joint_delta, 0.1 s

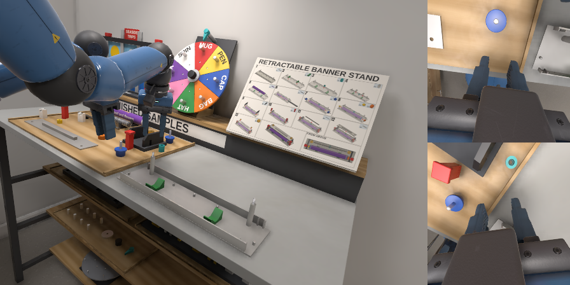R joints -18 37 67 4 -95 -26, 645 -16 1019, 12 12 -98, 70 -71 0, 38. L joints -23 16 101 -4 -107 20, 520 43 1019, 18 0 -98, -3 -100 0, 30. Torso joints 805. Base. Camera 109 -544 1258, 82 47 -32, 54 -83 15

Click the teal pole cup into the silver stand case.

R500503493500503500500 L501502496501502499500 B503502500
